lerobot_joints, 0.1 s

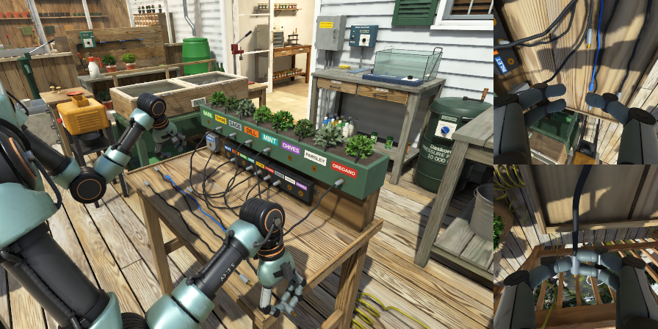R joints 9 26 105 11 -109 1, 462 -421 42, 6 -27 -96, 100 1 6, 6, tips 0 -13 130, 12 9 130, -12 10 132. L joints 24 -7 109 -21 -113 -12, 556 261 158, 32 23 -92, -95 6 -32, 24, tips 0 21 129, 12 -21 131, -12 -20 130. Torso joints 708. Base. Camera 135 -696 629, 56 69 -47, 77 -64 -3
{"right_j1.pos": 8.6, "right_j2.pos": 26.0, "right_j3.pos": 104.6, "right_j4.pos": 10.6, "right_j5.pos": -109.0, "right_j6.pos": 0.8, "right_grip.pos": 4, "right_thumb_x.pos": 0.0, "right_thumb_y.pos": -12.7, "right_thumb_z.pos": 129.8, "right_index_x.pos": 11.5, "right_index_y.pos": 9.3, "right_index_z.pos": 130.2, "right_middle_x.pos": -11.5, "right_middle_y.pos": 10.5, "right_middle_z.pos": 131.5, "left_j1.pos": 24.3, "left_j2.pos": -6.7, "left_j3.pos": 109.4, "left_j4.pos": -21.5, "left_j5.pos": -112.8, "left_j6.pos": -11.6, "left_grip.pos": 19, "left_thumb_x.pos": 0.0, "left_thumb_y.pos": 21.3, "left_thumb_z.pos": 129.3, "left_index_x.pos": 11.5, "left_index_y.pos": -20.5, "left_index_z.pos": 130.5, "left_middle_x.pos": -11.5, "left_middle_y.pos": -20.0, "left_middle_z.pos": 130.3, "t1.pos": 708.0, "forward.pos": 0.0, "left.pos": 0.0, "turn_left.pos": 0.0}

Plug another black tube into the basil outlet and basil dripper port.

{"right_j1.pos": 8.5, "right_j2.pos": 26.1, "right_j3.pos": 104.7, "right_j4.pos": 10.6, "right_j5.pos": -109.1, "right_j6.pos": 0.9, "right_grip.pos": 0, "right_thumb_x.pos": 0.0, "right_thumb_y.pos": 5.5, "right_thumb_z.pos": 117.3, "right_index_x.pos": 11.5, "right_index_y.pos": -4.5, "right_index_z.pos": 121.7, "right_middle_x.pos": -11.5, "right_middle_y.pos": -6.2, "right_middle_z.pos": 121.0, "left_j1.pos": 24.2, "left_j2.pos": -6.7, "left_j3.pos": 108.3, "left_j4.pos": -21.4, "left_j5.pos": -112.9, "left_j6.pos": -11.5, "left_grip.pos": 19, "left_thumb_x.pos": 0.0, "left_thumb_y.pos": 21.4, "left_thumb_z.pos": 129.3, "left_index_x.pos": 11.5, "left_index_y.pos": -21.2, "left_index_z.pos": 130.6, "left_middle_x.pos": -11.5, "left_middle_y.pos": -19.9, "left_middle_z.pos": 130.3, "t1.pos": 708.0, "forward.pos": 0.2, "left.pos": 0.0, "turn_left.pos": 0.0}
